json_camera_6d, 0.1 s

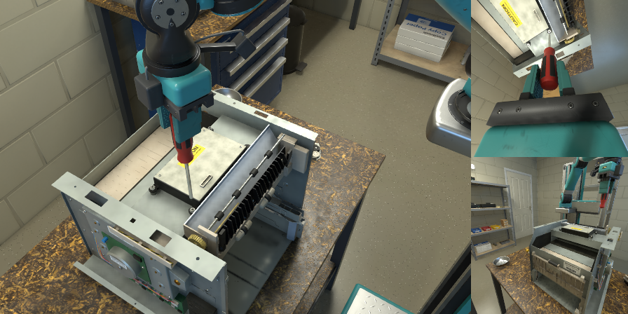R -77 -48 614, 0 68 73, 63 57 -53, 27. Camera 941, 0 -68 -73
{"arm": {"position": [-0.077, -0.048, 0.614], "rotation": [0.777, -0.462, 0.428, 0.630, 0.571, -0.526], "gripper": 0.027}}

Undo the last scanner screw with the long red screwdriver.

{"arm": {"position": [-0.077, -0.048, 0.613], "rotation": [0.777, -0.462, 0.428, 0.630, 0.572, -0.526], "gripper": 0.017}}
